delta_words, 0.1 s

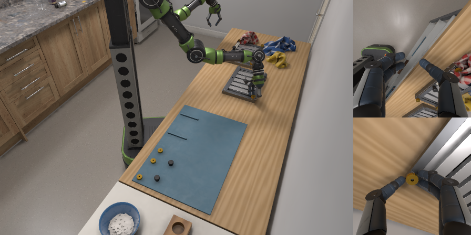R 457 998 1226, -1 100 1, -25 -2 97, 28, tips 0 -23 145, 12 21 146, -12 22 146. L 286 906 2002, 0 100 -1, 100 0 4, 30, tips 0 24 145, 12 -23 146, -12 -23 147. Base. Camera 1904, 0 69 72, 100 0 0

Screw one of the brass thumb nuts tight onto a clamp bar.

R right 1 near 2 tipnear 1 ccw 39 open 1t500501500i500501500m500500500 L right 0 open 1t500499500i500500500m500500500 B500500500
